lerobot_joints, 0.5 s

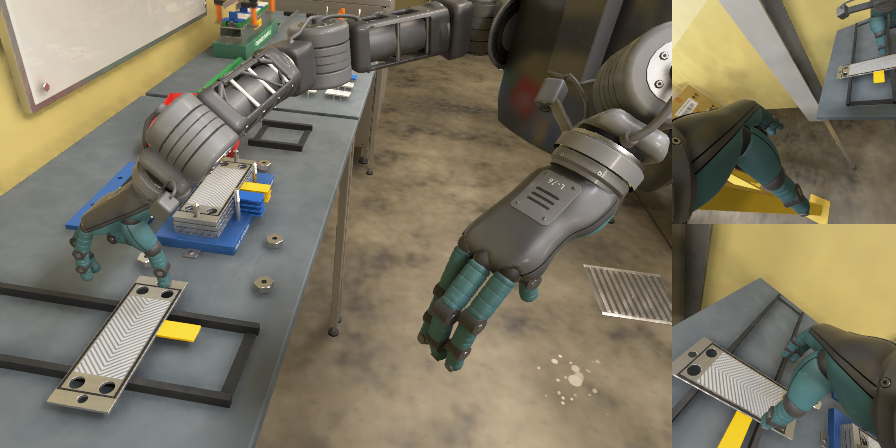R joints 83 11 -84 53 45 -86 83, 732 -126 101, -1 -1 -100, 76 -65 0, 85, tips 15 -3 124, 24 97 126, 7 96 126, -10 40 66. L joints 59 56 -40 126 57 -98 52, 496 235 229, 0 0 -100, -100 0 0, 96, tips 15 12 123, 21 -106 124, 4 -106 125, -12 -107 122. Torso joints 262. Base. Camera 792 433 533, -46 -69 -56, -85 53 5
{"right_j1.pos": 83.3, "right_j2.pos": 10.9, "right_j3.pos": -83.8, "right_j4.pos": 53.1, "right_j5.pos": 44.8, "right_j6.pos": -86.1, "right_j7.pos": 83.4, "right_grip.pos": 88, "right_thumb_x.pos": 15.3, "right_thumb_y.pos": -3.0, "right_thumb_z.pos": 124.4, "right_index_x.pos": 24.0, "right_index_y.pos": 96.8, "right_index_z.pos": 125.5, "right_middle_x.pos": 6.5, "right_middle_y.pos": 96.4, "right_middle_z.pos": 125.6, "right_ring_x.pos": -9.8, "right_ring_y.pos": 40.4, "right_ring_z.pos": 65.7, "left_j1.pos": 59.2, "left_j2.pos": 56.5, "left_j3.pos": -39.9, "left_j4.pos": 125.9, "left_j5.pos": 57.4, "left_j6.pos": -97.8, "left_j7.pos": 51.5, "left_grip.pos": 100, "left_thumb_x.pos": 15.1, "left_thumb_y.pos": 12.0, "left_thumb_z.pos": 123.1, "left_index_x.pos": 21.1, "left_index_y.pos": -105.7, "left_index_z.pos": 124.2, "left_middle_x.pos": 4.0, "left_middle_y.pos": -106.2, "left_middle_z.pos": 125.3, "left_ring_x.pos": -12.5, "left_ring_y.pos": -106.9, "left_ring_z.pos": 121.5, "t1.pos": 261.9, "forward.pos": 0.0, "left.pos": 0.0, "turn_left.pos": 0.0}

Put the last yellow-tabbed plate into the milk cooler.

{"right_j1.pos": 80.8, "right_j2.pos": 1.9, "right_j3.pos": -85.1, "right_j4.pos": 37.9, "right_j5.pos": 43.8, "right_j6.pos": -78.6, "right_j7.pos": 81.7, "right_grip.pos": 88, "right_thumb_x.pos": 15.1, "right_thumb_y.pos": -3.6, "right_thumb_z.pos": 124.4, "right_index_x.pos": 24.0, "right_index_y.pos": 96.6, "right_index_z.pos": 125.5, "right_middle_x.pos": 6.5, "right_middle_y.pos": 96.4, "right_middle_z.pos": 125.5, "right_ring_x.pos": -9.8, "right_ring_y.pos": 40.3, "right_ring_z.pos": 65.3, "left_j1.pos": 59.1, "left_j2.pos": 56.6, "left_j3.pos": -39.8, "left_j4.pos": 126.0, "left_j5.pos": 57.4, "left_j6.pos": -97.7, "left_j7.pos": 51.5, "left_grip.pos": 100, "left_thumb_x.pos": 15.1, "left_thumb_y.pos": 12.0, "left_thumb_z.pos": 123.1, "left_index_x.pos": 21.1, "left_index_y.pos": -105.7, "left_index_z.pos": 124.2, "left_middle_x.pos": 4.0, "left_middle_y.pos": -106.2, "left_middle_z.pos": 125.3, "left_ring_x.pos": -12.5, "left_ring_y.pos": -106.9, "left_ring_z.pos": 121.5, "t1.pos": 262.8, "forward.pos": 0.0, "left.pos": 0.0, "turn_left.pos": 0.0}
